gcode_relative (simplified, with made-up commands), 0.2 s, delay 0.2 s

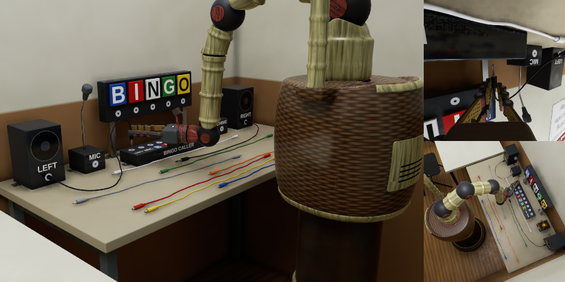R 712 262 893, 82 58 -3, -58 82 -2, 12. Base. Camera -696 1089 1308, 73 -62 -27, -65 -76 0

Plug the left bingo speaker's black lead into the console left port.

G91 G1 X0.0 Y0.9 Z-6.7 A0.0 B0.5 C0.5 S0.3
